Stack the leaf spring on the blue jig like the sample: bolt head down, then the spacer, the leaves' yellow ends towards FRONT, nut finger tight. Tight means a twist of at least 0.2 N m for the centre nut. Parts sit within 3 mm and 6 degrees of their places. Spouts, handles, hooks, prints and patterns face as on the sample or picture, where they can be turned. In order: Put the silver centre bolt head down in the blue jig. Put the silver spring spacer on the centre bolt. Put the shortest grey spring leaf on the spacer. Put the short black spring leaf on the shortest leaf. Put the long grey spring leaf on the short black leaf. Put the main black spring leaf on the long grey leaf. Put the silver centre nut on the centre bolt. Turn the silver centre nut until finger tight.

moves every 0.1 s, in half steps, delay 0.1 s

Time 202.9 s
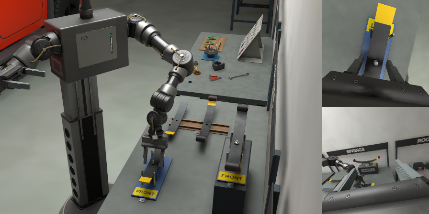C529 R389648568598507482482494402110e304696605 L490773607491594467404500527063e525677676

L500464502
L502438506
L505420516
L509424538502500500500
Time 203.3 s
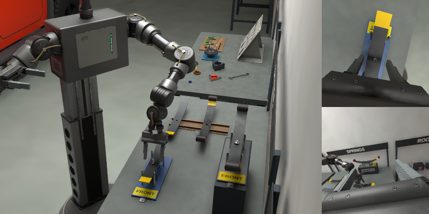C529 R389648568598507482482494402110e304696605 L490762609491594466404500527063e529670677

L521446571e552456544
L528474599e560472562
L532496613502500500500
L531508615
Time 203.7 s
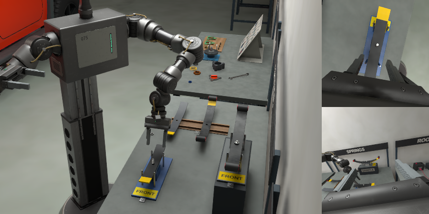C529 R389648568598507482482494402110e304697605 L495755626491594467404500527063e540664688

L528510611502502500500
L528512611
L528512611
L528512611504500500500
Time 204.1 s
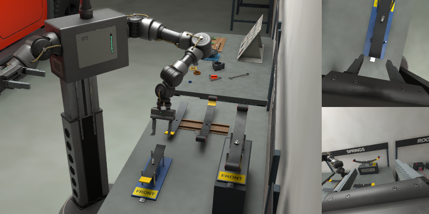C529 R389648568598507482482494402110e304696605 L501757648491594468404500528063e551665706

L530512611e536502593
L530512611e530504601
L530512611e526504611
L528510613502502500500
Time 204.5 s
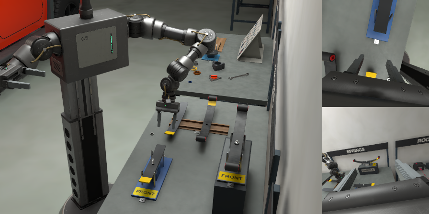C529 R389647568598507482482494402110e304696605 L507759670491595469404500527063e557666726

L528510613
L528510609502500500500
L528512611502500500500
L530512611502500500500
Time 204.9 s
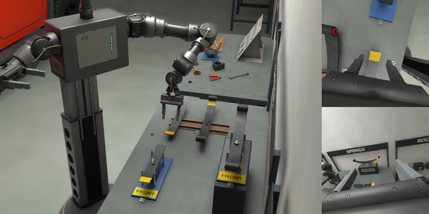C529 R389647568598507482482494402110e304697605 L513762692491595470404500528063e559667753

L530512611
L528512609502500500500
L526516611
L526526599
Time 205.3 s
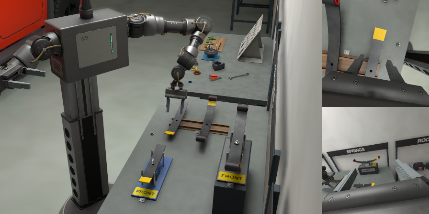C529 R389647568598507482482494402110e304696605 L519764714492595471404500528063e553665781

L521542577502500500500
L514550549
L507548522
L502536504
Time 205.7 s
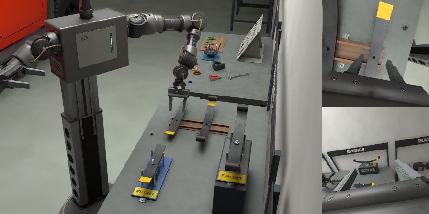C529 R389647568598507482482494402110e304696605 L522773726492596472404500528063e549666789

hold
hold
hold
hold
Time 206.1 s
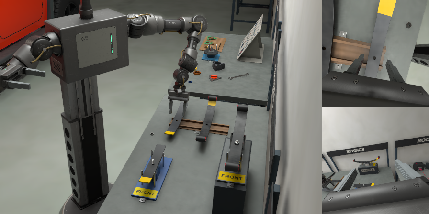C529 R389647568598507482482494402110e304696605 L522775726492596472404500528063e550667788

hold
hold
L502502498
hold
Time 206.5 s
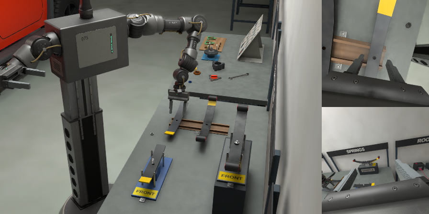C529 R389647568598507482482494402110e304696605 L522775726492596472404500528063e550667788

hold
hold
L500514500
L500530500
L500542500
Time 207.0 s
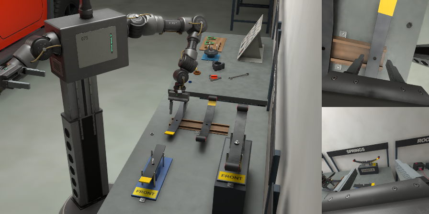C529 R389647568598507482482494402110e304696605 L522778726492596472404500528063e550669786

L500542500
L500536500
L498526502
L498514500
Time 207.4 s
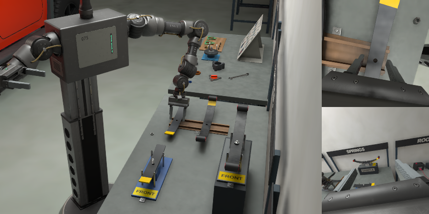C529 R389647568598507482482494402110e304696605 L522785725492596472404500528063e551673783

hold
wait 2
L502500500500502500460
L500500500500502500460
L500500500500500498460
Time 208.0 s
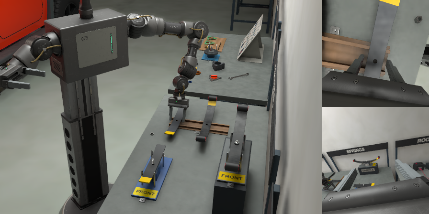C529 R389647568598507482482494402110e304696605 L522786726491596472404500529062e551673782

L500500500500500500460
L500500502500500500490
L500500500500500500490
L500486500500500500490
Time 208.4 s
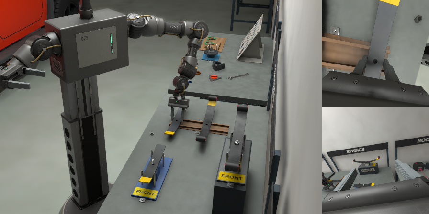C529 R389647568598507482482494402110e304696605 L522786726492596472404500529046e551673782

L500464500
L500432498
L498398496
L493388478
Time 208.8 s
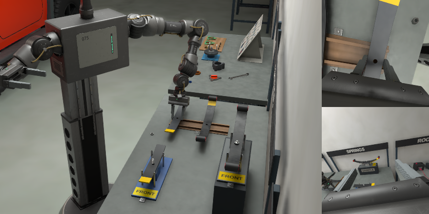C529 R390647568598507482482494402110e304696605 L523778726491596473404500529046e550667788

L484396451
L477424421498500500500
L474450397498500500500e542506394
L471472383e547510362
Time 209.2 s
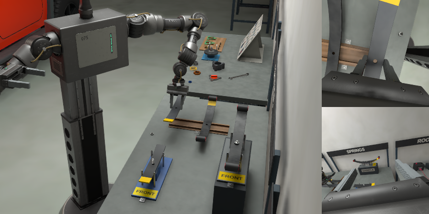C529 R389647568598507482482494402110e304696605 L519761716492596473404500528046e554665779

L469480379e538508346
L467482381e524506347
Re500500502 L465482385496502500500e512504351
Re500500502 L466484387e500500358
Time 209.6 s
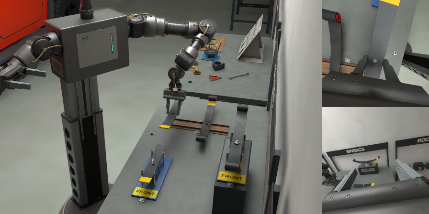C529 R390648568598507482482494402110e304696605 L513758692492596473404500528046e560667747

Re500500502 L468484387e491496362
L469484385498500500500e483488371
L470484387
L468484387
